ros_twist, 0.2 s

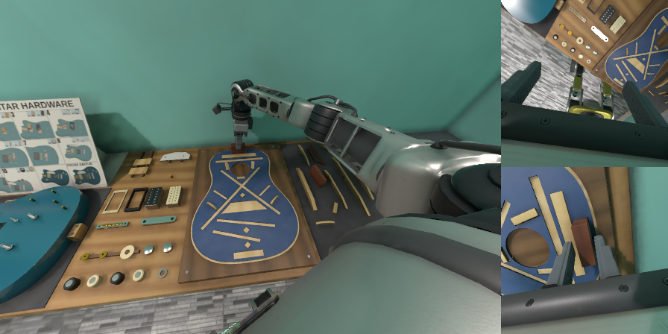R 594 -274 69, 5 11 -99, 91 -42 0, 28. L 459 159 497, 0 0 -100, 0 -100 0, 110. Base. Head -31 46. Camera 109 -41 492, 59 -35 -72, -51 -86 0

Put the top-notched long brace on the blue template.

right_twist: {linear: {x: -0.060, y: -0.070, z: 0.143}, angular: {x: -0.01, y: 0.03, z: -0.32}}
right_gripper: {position: 0.028}
left_twist: {linear: {x: 0.000, y: 0.000, z: 0.000}, angular: {x: 0.00, y: 0.00, z: 0.00}}
left_gripper: {position: 0.110}
cmd_vel: {linear: {x: 0.000, y: 0.000}, angular: {z: 0.00}}
head: {pan: 0.00, tilt: 0.00}
